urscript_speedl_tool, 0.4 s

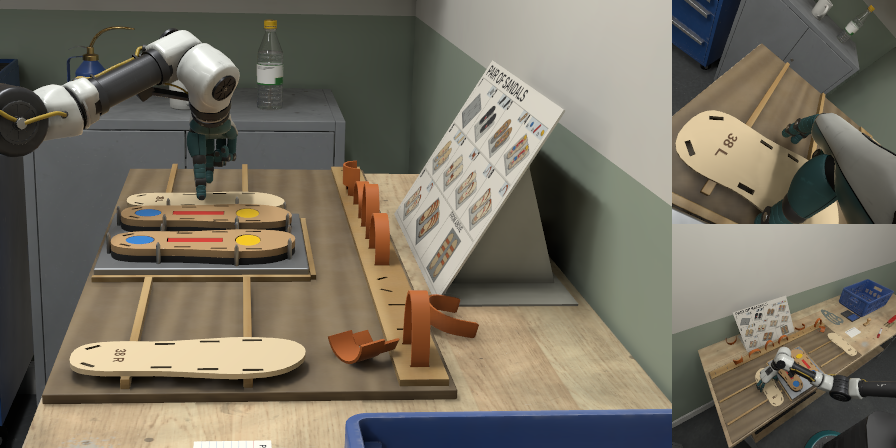R -206 468 1775, 0 100 0, -8 0 100, 96, tips 15 -9 123, 24 102 125, 6 102 125, -10 40 66, -21 40 59. Base. Camera 525, 1 29 96, 100 -3 0

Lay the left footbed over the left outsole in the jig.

speedl(in_tool([0.001, 0.000, 0.047, 0.00, 0.00, 0.00]), a=5)
rq_move(0)
set_thumb([0.000, 0.000, 0.000])
set_index([0.000, 0.000, 0.000])
set_middle([0.000, 0.000, 0.000])
set_ring([0.000, 0.000, 0.000])
set_little([0.000, 0.000, 0.000])
set_base([0.000, 0.000, 0.000])
